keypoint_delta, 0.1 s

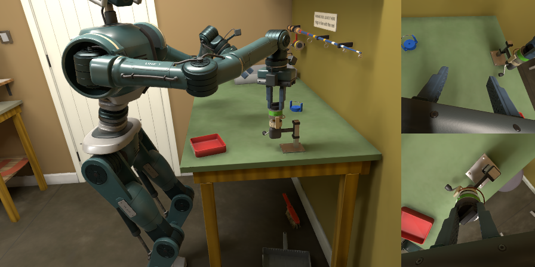R 216 335 925, -1 100 1, 81 2 -59, 29. L 156 268 1140, 65 70 -29, -41 0 -91, 64. Base. Camera 503, -4 41 91, 99 10 0

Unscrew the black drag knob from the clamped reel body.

R500500500508500490496500509 L500500500 B500500500
